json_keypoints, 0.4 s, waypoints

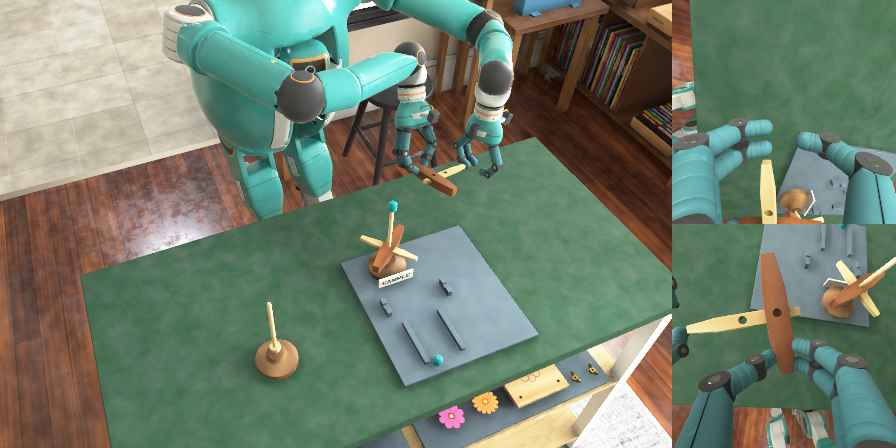R 441 80 937, 46 -19 -87, -10 -98 16, 14, tips 0 -15 144, 12 16 146, -12 15 146. L 508 205 901, 10 -10 -99, 99 -4 10, 23, tips 0 21 130, 12 -19 131, -12 -19 131. Base. Camera 1143 -679 1864, -54 40 -74, 60 80 0
{"right": {"points": [385.3, 102.9, 1040.8, 442.4, 96.5, 934.1, 438.9, 62.9, 939.7], "thumb": [0.0, -15.4, 143.7], "index": [11.5, 16.3, 145.7], "middle": [-11.5, 15.5, 145.6]}, "left": {"points": [496.6, 216.7, 1019.5, 529.3, 203.7, 902.9, 486.9, 205.4, 898.6], "thumb": [0.0, 20.6, 129.7], "index": [11.5, -19.2, 130.9], "middle": [-11.5, -19.2, 130.9]}, "base": [0.0, 0.0, 0.000]}

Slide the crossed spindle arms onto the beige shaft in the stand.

{"right": {"points": [385.0, 103.0, 1040.9, 441.4, 89.7, 935.4, 439.4, 70.0, 938.7], "thumb": [0.0, 0.5, 136.3], "index": [11.5, 1.9, 140.4], "middle": [-11.5, 2.3, 140.1]}, "left": {"points": [499.6, 176.0, 1030.6, 532.9, 163.1, 914.0, 490.2, 164.8, 909.6], "index": [11.5, -18.9, 130.9], "middle": [-11.5, -18.7, 130.8]}, "base": [0.0, -0.1, 0.000]}
